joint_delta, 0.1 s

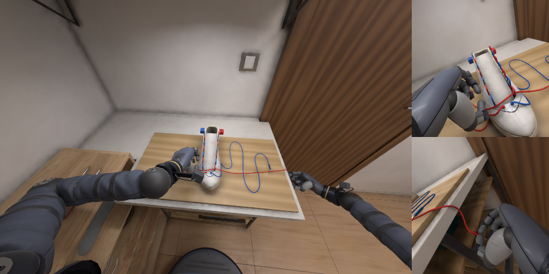R joints 9 58 -33 67 -26 50 145, 487 -359 779, 2 92 -40, 100 -4 -4, 0, tips 18 37 106, 19 53 108, 7 44 67, -10 42 59, -22 40 54. L joints 46 45 -71 142 7 -81 90, 436 62 951, 29 -34 -89, -95 -1 -30, 5, tips 17 -33 106, 18 -62 108, 7 -43 74, -10 -40 66, -21 -39 60. Torso joints 688. Base. Camera 132 6 1402, 71 6 -70, 8 -100 0

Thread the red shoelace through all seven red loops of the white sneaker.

R502495499492498504497501t500504499i500497498m500500500r500500500l501500500 L473504485483462527507501t500500500i500500500m500500500r500500499l500500500 T520 B500500500
